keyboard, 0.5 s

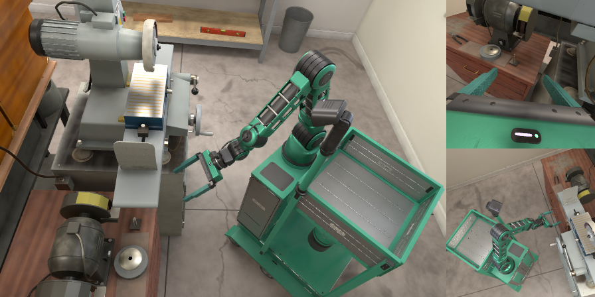R -34 1111 637, -78 55 -31, -37 0 93, 128. Camera 1282, 10 80 60, 99 -12 0

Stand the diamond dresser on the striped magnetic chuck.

> a59 f42 s44 x43
